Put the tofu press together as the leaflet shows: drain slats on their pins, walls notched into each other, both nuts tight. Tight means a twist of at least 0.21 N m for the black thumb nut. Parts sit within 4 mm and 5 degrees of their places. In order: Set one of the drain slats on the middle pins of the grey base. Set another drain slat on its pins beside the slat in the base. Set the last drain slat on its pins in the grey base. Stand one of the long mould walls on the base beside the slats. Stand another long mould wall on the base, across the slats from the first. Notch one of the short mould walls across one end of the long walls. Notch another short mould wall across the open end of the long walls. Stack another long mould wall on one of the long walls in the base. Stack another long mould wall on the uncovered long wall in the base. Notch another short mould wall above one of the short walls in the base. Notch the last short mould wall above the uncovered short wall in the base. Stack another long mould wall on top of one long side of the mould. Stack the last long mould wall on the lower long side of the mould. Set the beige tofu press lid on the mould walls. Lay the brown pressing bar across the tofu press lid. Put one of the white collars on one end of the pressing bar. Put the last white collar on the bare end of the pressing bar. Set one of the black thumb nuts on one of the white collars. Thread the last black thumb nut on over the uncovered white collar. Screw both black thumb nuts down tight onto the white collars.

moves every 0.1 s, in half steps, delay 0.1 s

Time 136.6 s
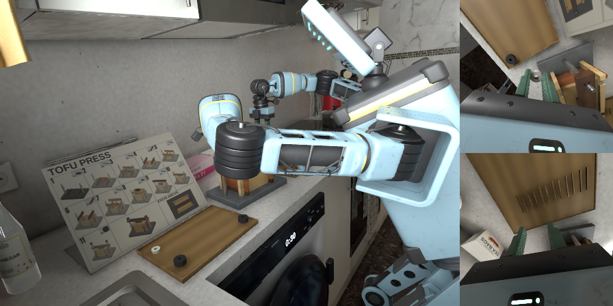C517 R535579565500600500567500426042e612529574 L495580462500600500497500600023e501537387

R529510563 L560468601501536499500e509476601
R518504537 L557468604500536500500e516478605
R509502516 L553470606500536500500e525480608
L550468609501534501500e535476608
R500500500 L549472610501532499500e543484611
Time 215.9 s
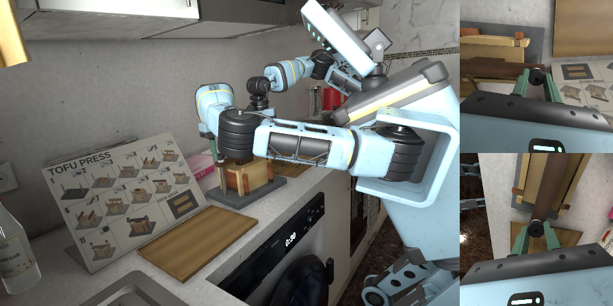C517 R527573517501600500405501531030e595507550 L485574479500600500414500449030e502536405

hold
hold
L501500501501526501500
L501500501501546501500
L501500501500536500500
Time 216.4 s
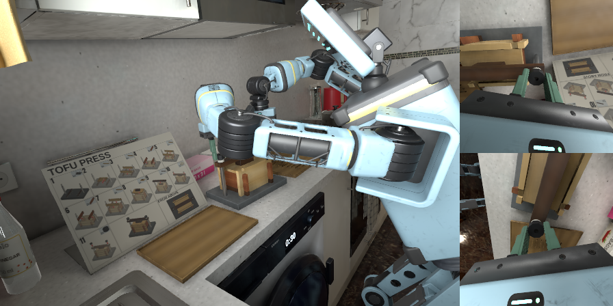C517 R527573517501600500405501531030e595507550 L485574479500600500407500464031e502537405

hold
hold
L501500501500502500510
L501500501500502500508
hold
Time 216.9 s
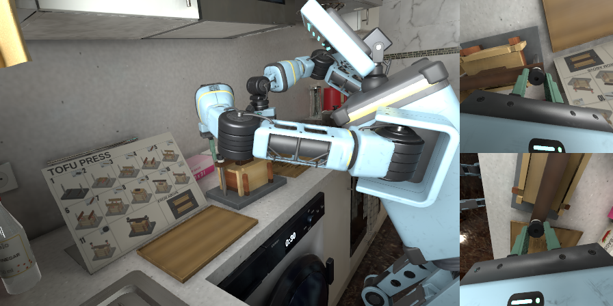C517 R527573517501600500405501531030e595507550 L486574479500600500404500470040e502537405

hold
L500500500500492500500
R501498501 L500500500500452500500e501490499
L500500500500408500500
L500498500500386500500
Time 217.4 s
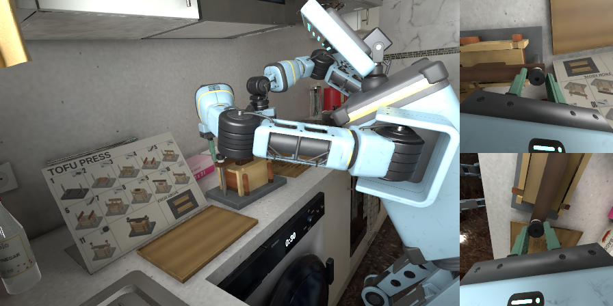C517 R527573517501600500405501531030e595507550 L486574479500600500414500449039e502536405

L500500500500382500500e500492497
L500500500499382499500
L501500499499382499500
L501500501500384500500e500494497
L501498501499384501500
